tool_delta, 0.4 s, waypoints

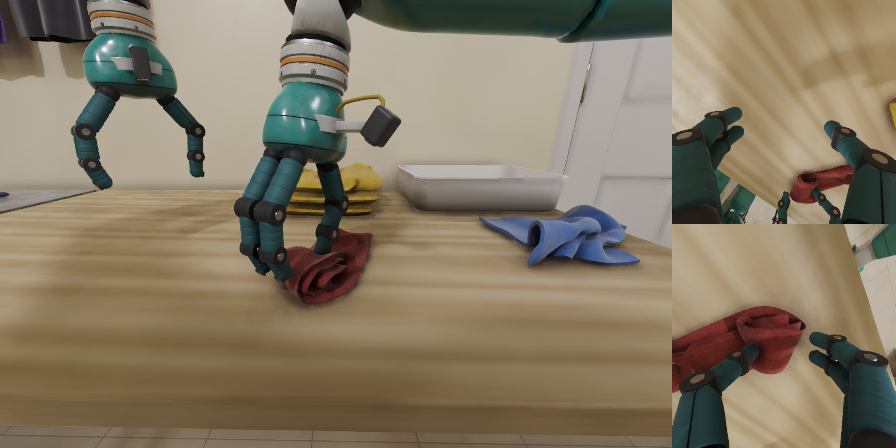R -34 108 258, -10 99 -12, -54 -15 -83, 56, tips 0 -37 146, 12 36 147, -12 36 147. L -236 43 376, 1 100 0, 69 -1 72, 91, tips 0 54 146, 12 -54 147, -12 -54 147. Base. Head 0 17. Camera 927, 0 30 96, 100 0 0

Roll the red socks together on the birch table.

R499501514541504500501t500499500i500502500m500501500 L500500500500500500501t500500500i500500500m500500500 B500500500
